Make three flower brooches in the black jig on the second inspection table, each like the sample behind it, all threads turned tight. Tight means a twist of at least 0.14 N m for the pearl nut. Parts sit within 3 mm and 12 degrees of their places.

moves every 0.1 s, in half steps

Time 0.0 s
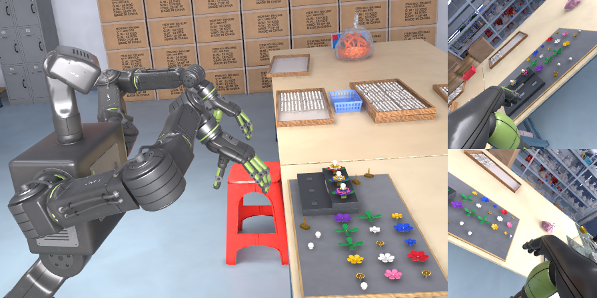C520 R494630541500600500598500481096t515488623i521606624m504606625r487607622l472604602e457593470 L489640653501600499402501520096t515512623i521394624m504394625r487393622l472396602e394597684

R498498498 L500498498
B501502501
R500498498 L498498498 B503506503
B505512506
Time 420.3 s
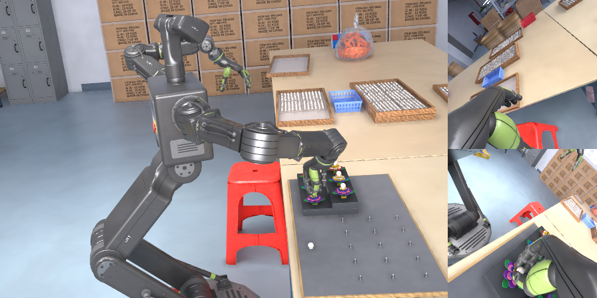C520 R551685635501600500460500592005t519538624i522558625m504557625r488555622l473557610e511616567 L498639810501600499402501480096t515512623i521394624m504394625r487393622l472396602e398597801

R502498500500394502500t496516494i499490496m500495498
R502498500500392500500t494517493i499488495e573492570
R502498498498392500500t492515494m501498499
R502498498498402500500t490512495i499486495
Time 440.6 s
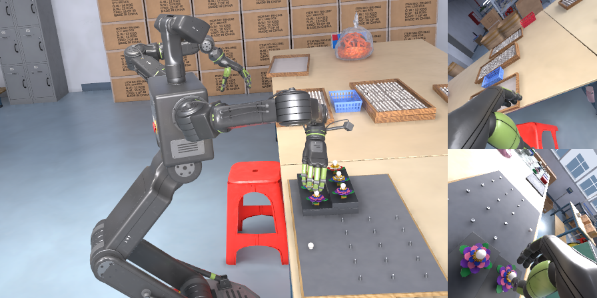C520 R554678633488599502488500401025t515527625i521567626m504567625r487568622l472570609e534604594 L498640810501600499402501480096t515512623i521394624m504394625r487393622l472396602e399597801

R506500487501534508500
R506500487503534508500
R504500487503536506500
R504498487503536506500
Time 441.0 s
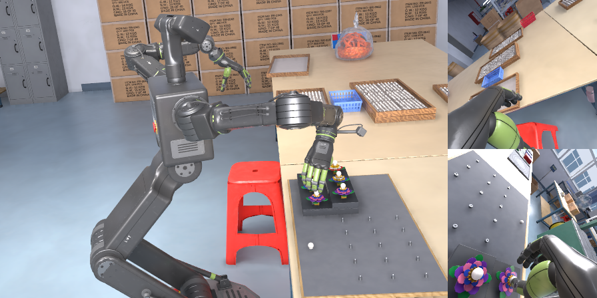C520 R555678631483598507462500407026t515527625i521568626m504567625r487568622l472570609e533606593 L498640810501600499402501480096t515512623i521394624m504394625r487393622l472396602e399597801

R504498487503534506500
R504500487503534506500
R504500487503534506500
R506500487505536505500
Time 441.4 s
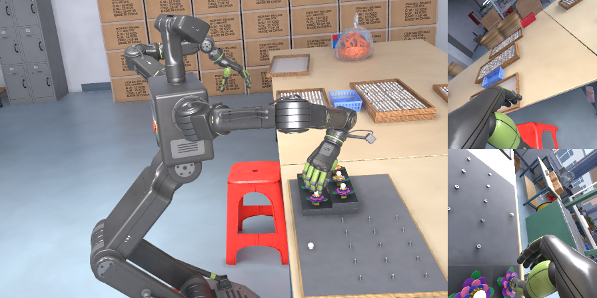C520 R556678629482597514439500421026t515527625i521568626m504567625r487568622l472570609e533608591 L498640810501600499402501480096t515512623i521394624m504394625r487393622l472396602e399597801

R504500487505536505500
R504500487505534505500e492504487
R504498489505532503500e495500491
R503498493504520501500
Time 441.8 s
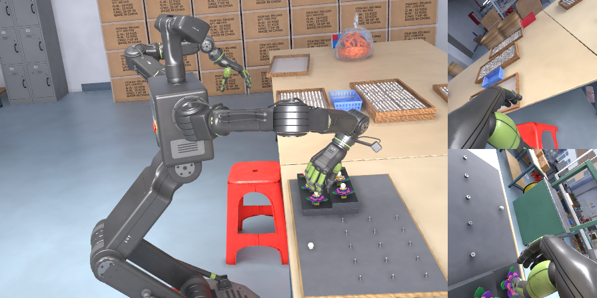C520 R558678627483596522421500439026t515527625i521568626m504567625r487568622l472570609e531609588 L498640810501600499402501480096t515512623i521394624m504394625r487393622l472396602e399597801

hold
R500500498500500500500
hold
R496500503
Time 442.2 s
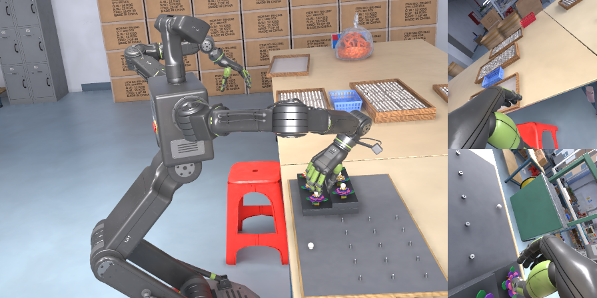C520 R558678626483596523419500442026t515527625i521568626m504567625r487568622l472570609e531609588 L498640810501600499402501480096t515512623i521394624m504394625r487393622l472396602e399597801

R486514526
R477526546
R483518535
R494504511
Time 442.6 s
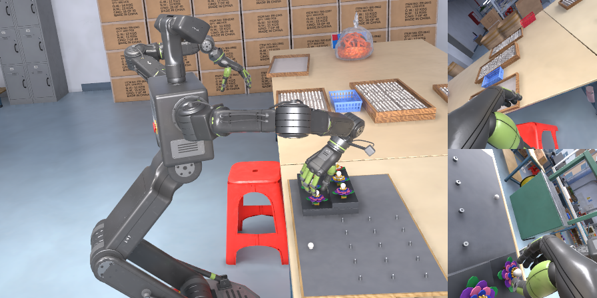C520 R554682633483596523419500441026t515527625i521568626m504567625r487568622l472570609e532611590 L498640810501600499402501480096t515512623i521394624m504394625r487393622l472396602e399597801

hold
hold
hold
hold
R498506500
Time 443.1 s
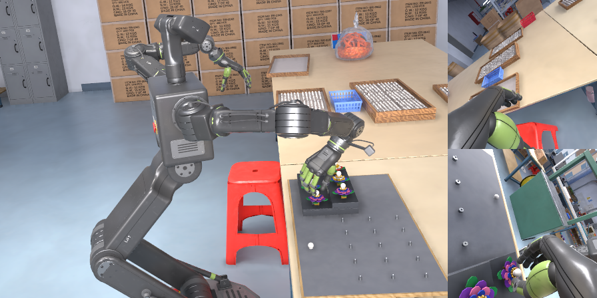C520 R554682633483596523419500441026t515527625i521568626m504567625r487568622l472570609e532611590 L498640810501600499402501480096t515512623i521394624m504394625r487393622l472396602e399597801

R498512502t500506500i500494500m500495500r500495500l500495500
R498510502m500490500
Ri500494500m500495500r500495500l500494500
Rt500505500i500494500m500495500r500495500l501494500
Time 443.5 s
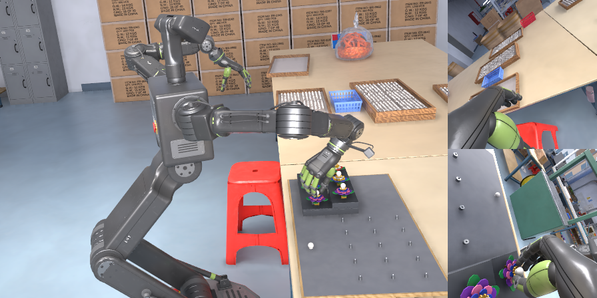C520 R554684634483596523419500441014t515532625i521562626m504560625r487563622l472565609e533612590 L498640810501600499402501480096t515512623i521394624m504394625r487393622l472396602e399597801

Rt500504499i500497499m500500499r500495500
Rt500503500i500497500m500498500l500497500
Rt500504499i500498499m500499500r500494500l500495500
Rt500505498i500496499
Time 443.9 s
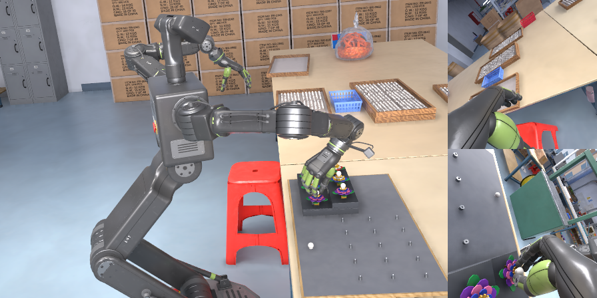C520 R554684634483596523419500441010t515534625i521559626m504560625r487558622l472560610e533612590 L498640810501600499402501480096t515512623i521394624m504394625r487393622l472396602e399597801

Rt500506498i500495499m500497499r500495500l500495500
hold
hold
R500488498
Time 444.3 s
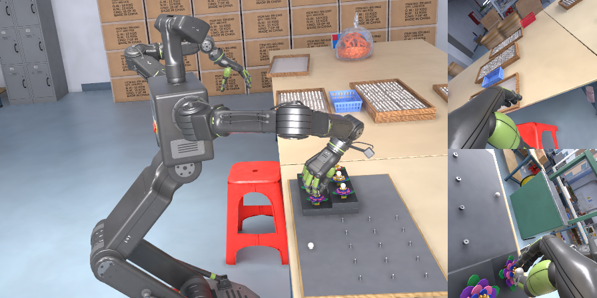C520 R554684634483596523419500441009t515535624i521558626m504559625r487553622l472555610e533612590 L498640810501600499402501480096t515512623i521394624m504394625r487393622l472396602e399597801

R500476500498500498500
R493478509486498490500
R489486518475496481500
R485490522470494478500
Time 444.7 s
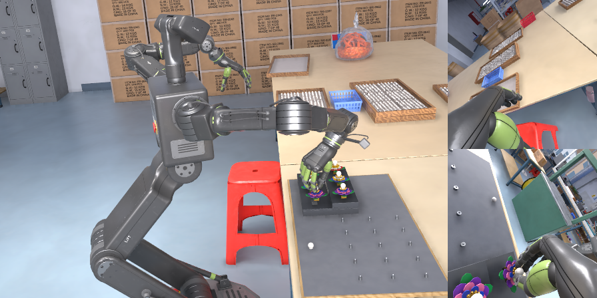C520 R553680635490599514420500440009t515535624i521558626m504559625r487553622l472555610e533608592 L498640810501600499402501480096t515512623i521394624m504394625r487393622l472396602e399597801

R485490522470494478500
R485492522470494478500
R485492520470496476500e517474548
R485492520472496476500
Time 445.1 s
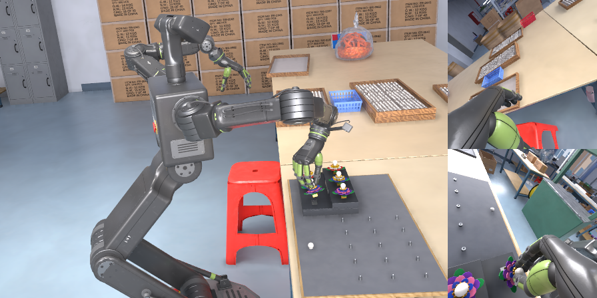C520 R550679640507599490422500437009t515535624i521558626m504559625r487553622l472555610e537603601 L498640810501600499402501480096t515512623i521394624m504394625r487393622l472396602e399597801

R487492520474494478500t501505499
R490496512484496486500
hold
R499498496t500504499i500497499
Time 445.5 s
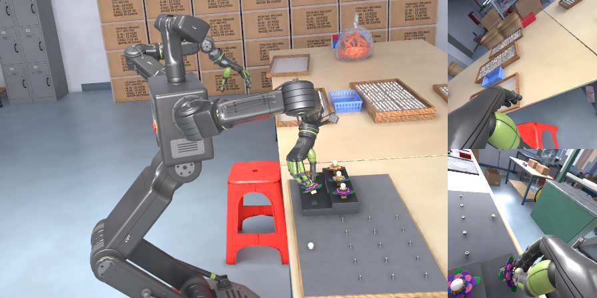C520 R549678642519596478424500435009t516535624i521558626m504559625r487553622l472555610e539601607 L498640810501600499402501480096t515512623i521394624m504394625r487393622l472396602e399597801

Rt500503499i500498499m500499499
hold
Rt500502500m500499500
Rt501504499
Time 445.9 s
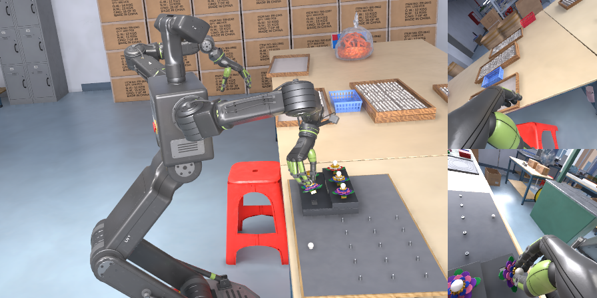C520 R549677642518596479424500435009t515534625i521558626m504559625r487553622l472555610e539601607 L498640810501600499402501480096t515512623i521394624m504394625r487393622l472396602e399597801

Rt501506498i499497499
Rm500498499
Rt500504499r500499500l500499500
Rt500505499m500497499
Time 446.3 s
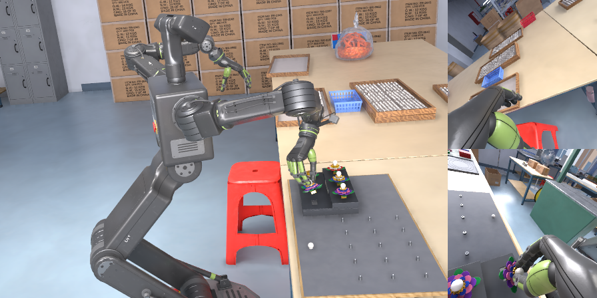C520 R549677642518596479424500435009t516535624i521558626m504559625r487553622l472554610e539601607 L498640810501600499402501480096t515512623i521394624m504394625r487393622l472396602e398597801

Rt500506499i500496499
hold
hold
Rt501504499i500497499m500498499
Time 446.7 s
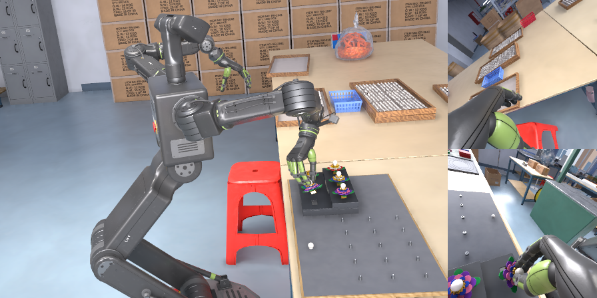C520 R549677642518596479424500435008t515535625i521558626m504559625r487552622l472554609e539601607 L498640810501600499402501480096t515512623i521394624m504394625r487393622l472396602e398597801

R500500498502500502500t500503499i500498499
R501500496509498509500m500499499
R501498494518496515500t500503500m500499500
R503498493523496519500t500502499
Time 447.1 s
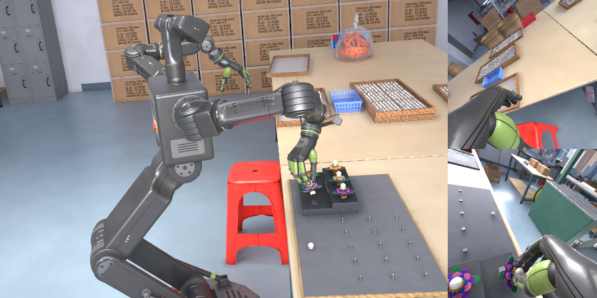C520 R549678642513598486425500434009t515534625i521558625m504559625r487552622l472554609e538602604 L498640810501600499402501480096t515512623i521394624m504394625r487393622l472396602e399597801

R503500493523496521500t500503499
R501502494523496521500
R501500494523498521500i500499500
R501500494521496521500
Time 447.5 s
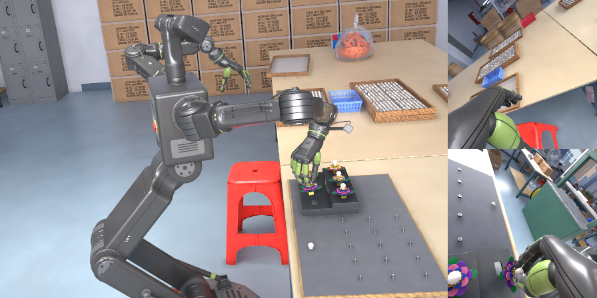C520 R549678642497600504427500432009t515534625i521558625m504559626r487552622l472554609e536605598 L498640810501600499402501480096t515512623i521394624m504394625r487393622l472396602e399597801

R503502495521496519500
R503500495514498512500
hold
hold
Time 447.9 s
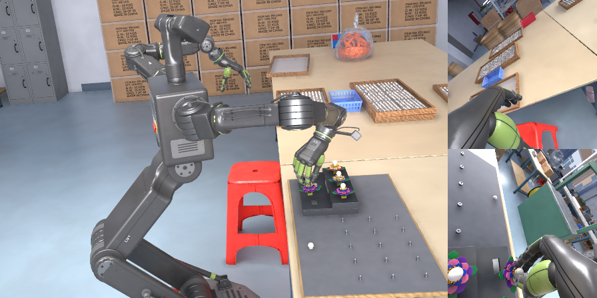C520 R549678641487598514428500430009t515534625i521558626m504559626r487552622l472554609e535607595 L498640810501600499402501480096t515512623i521394624m504394625r487393622l472396602e398597801

Rt500502500
R499502496
R509514476500494502500
R516526457503490504500
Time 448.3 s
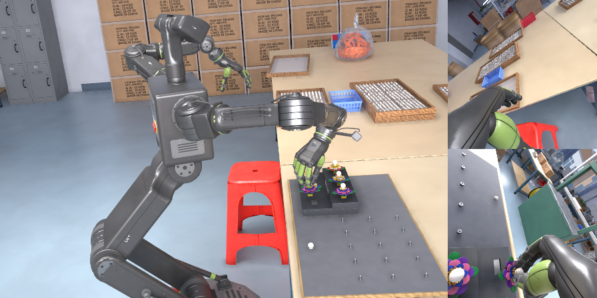C520 R550679640486598513429500429010t515534625i521558626m504559626r487552622l472554609e535608595 L498640810501600499402501480096t515512623i521394624m504394625r487393622l472396602e398597801

R511524466
R504516487500496500500
R500508498500494500500
R500504502500490500500
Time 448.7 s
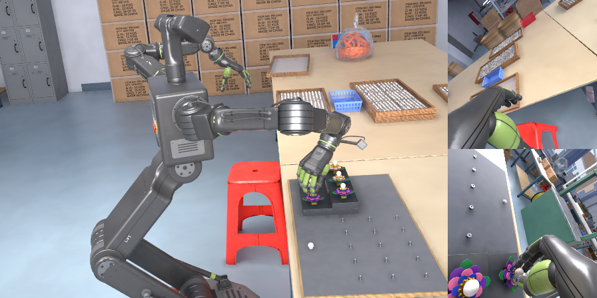C520 R551684635484598514433500426010t515534625i521558626m504559626r487552622l472554609e534610593 L498640810501600499402501480096t515512623i521394624m504394625r487393622l472396602e398597801

R500504500
hold
R498504498500510500500
R498504498500520500500
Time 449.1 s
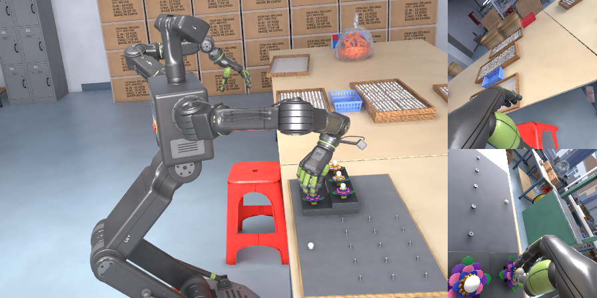C520 R551684636484598513433499426009t515534625i521558626m504558626r487552622l472554609e535610594 L498640810501600499402501480096t515512623i521394624m504394625r487393622l472396602e399597801

R500504498500510500500
R500504498500496500500
R500504498500494500500
R500506498
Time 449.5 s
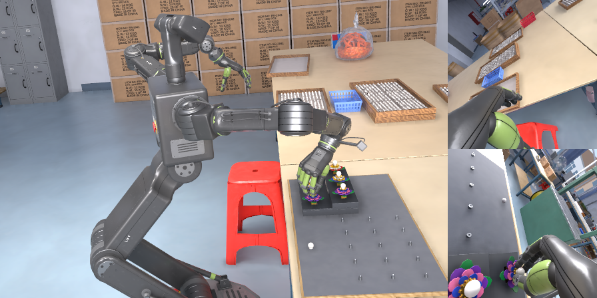C520 R551684636485598514431499427009t515534625i521557625m504558625r487552622l472554609e535611593 L498640810501600499402501480096t515512623i521394624m504394625r487393622l472396602e399597801

hold
hold
hold
R498502500502500500500
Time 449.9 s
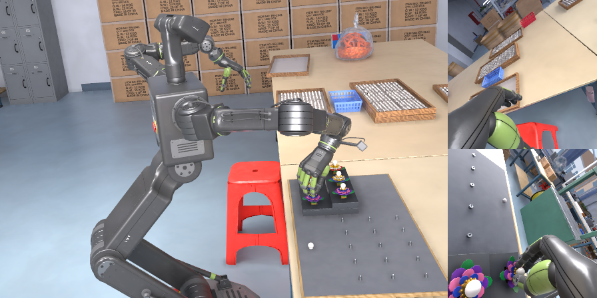C520 R551685636485598514431499427009t515534625i521557625m504558625r487552622l472554609e535611594 L498640810501600499402501480096t515512623i521394624m504394625r487393622l472396602e399597801

R498500500502500498500
R500500500495506495500
R502500502491514491500e503492508
hold
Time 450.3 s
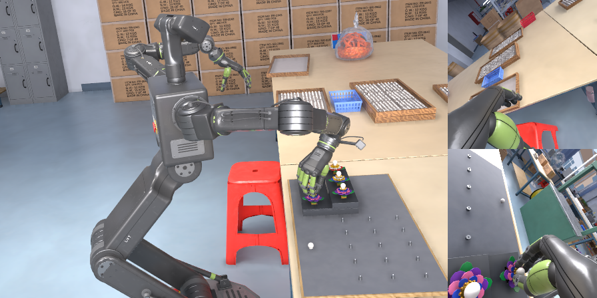C520 R552685636489599511428500431009t515534625i521558626m504558625r487552622l472554609e535610594 L498640810501600499402501480096t515512623i521394624m504394625r487393622l472396602e399597801

hold
hold
R500498500
R500494500500502498500
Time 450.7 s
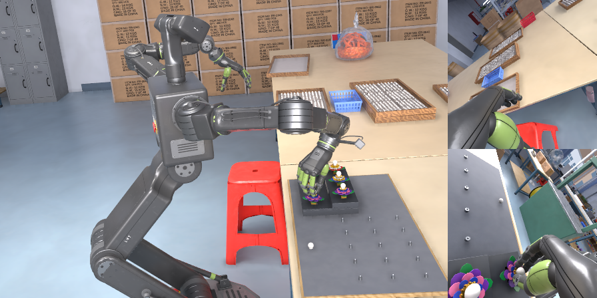C520 R552684636490599511427500432009t515534625i521558626m504558625r487552622l472554609e535609594 L498640810501600499402501480096t515512623i521394624m504394625r487393622l472396602e399597801

R498494498502504490500
R497494496506506483500
hold
R500498498501502496500
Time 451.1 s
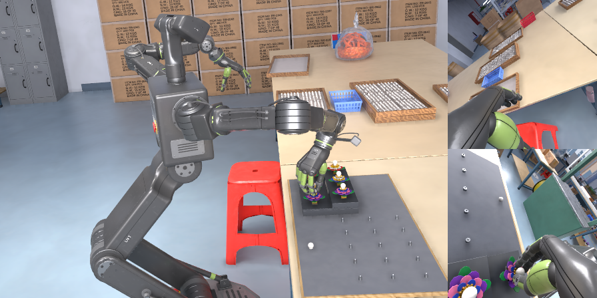C520 R552683636498599513425507434009t515534625i521558626m504558626r487552622l472554609e533608591 L498640810501600499402501480096t515512623i521394624m504394625r487393622l472396602e399597801

hold
hold
R500498498
hold
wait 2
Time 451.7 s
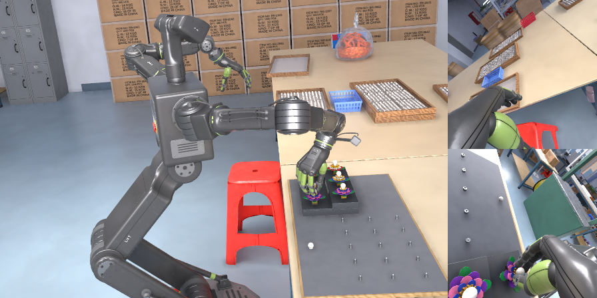C520 R552684636499599513425508434009t515534625i521558626m504558626r487552622l472554609e532608590 L498640810501600499402501480096t515512623i521394624m504394625r487393622l472396602e399597801

R500498498497498505500
R500498500491496507500
hold
hold
